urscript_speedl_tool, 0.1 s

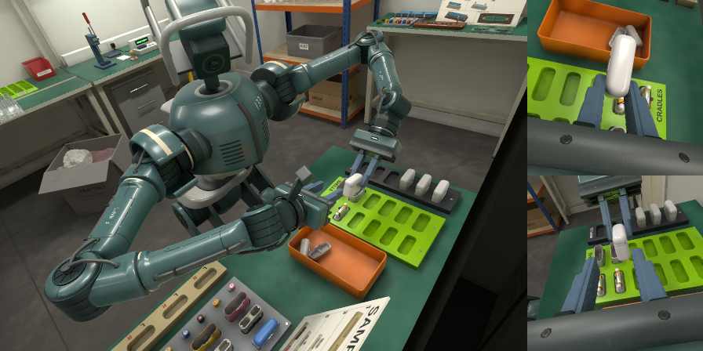R 72 461 481, 63 35 69, 74 0 -68, 36. L 160 520 569, -54 60 -59, -73 1 68, 21. Base. Camera 643, -10 63 77, 99 15 0

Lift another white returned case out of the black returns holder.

speedl(in_tool([0.000, 0.000, 0.000, 0.00, 0.00, 0.00]), a=5) # right
rq_move(171) # right
speedl(in_tool([0.088, 0.017, 0.101, -0.03, 0.21, -0.05]), a=5) # left
rq_move(255) # left
set_base([0.000, 0.000, 0.00])
